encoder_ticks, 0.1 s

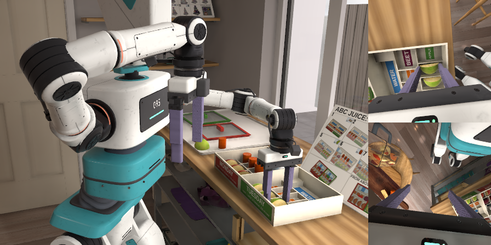R joints 146 48 -108 116 -46 98 -115, 316 -197 1098, 0 0 -100, 0 100 0, 128. L joints 80 25 -81 86 -99 95 11, 501 103 841, 0 0 -100, -76 -65 0, 58. Torso joints 298. Base. Camera 578 -937 1394, -33 90 -29, 94 34 0
3711,2595,823,3369,1520,3159,741,128,2963,2330,1130,3030,921,3126,2169,58,298,0,0,2048

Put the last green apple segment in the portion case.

3711,2595,823,3369,1520,3159,741,128,2963,2329,1130,3033,921,3126,2173,58,298,0,0,2048
